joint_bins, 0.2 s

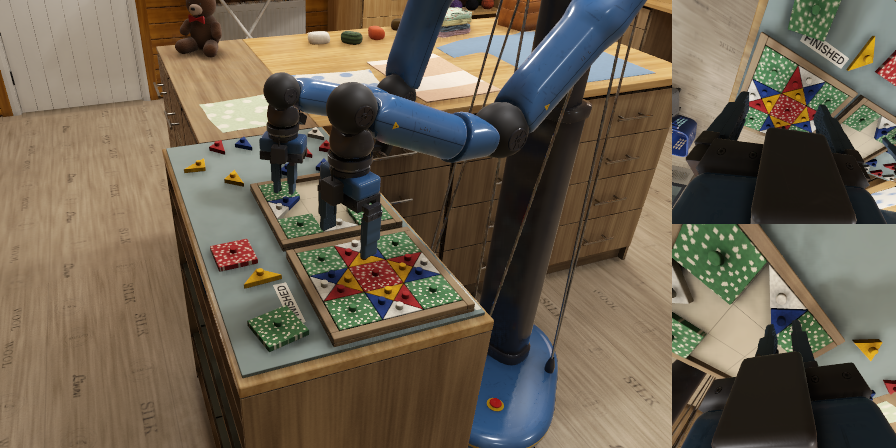R joints 4 13 97 1 -109 -44, 509 -244 944, 1 1 -100, 64 -77 0, 23. L joints -10 39 76 0 -114 10, 632 118 1052, 0 0 -100, 0 -100 0, 94. Torso joints 776. Base. Camera 1186 752 1610, -54 -65 -54, -77 63 2

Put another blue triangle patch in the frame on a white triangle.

145 126 134 128 124 111 63 128 128 128 128 128 128 255 128 128 128 128
